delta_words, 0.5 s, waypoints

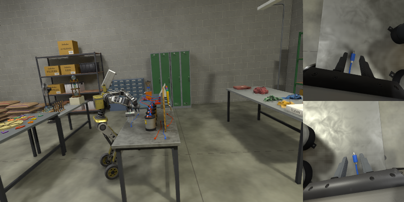R -311 689 2078, 5 87 -50, -99 0 -11, 36. L -264 692 2581, 11 87 49, 97 0 -23, 36. Base. Camera 1500, -2 21 98, 100 7 0

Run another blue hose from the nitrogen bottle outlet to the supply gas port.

R down 10 tipaway 0 L right 3 down 8 away 1 tipaway 0 B500500500
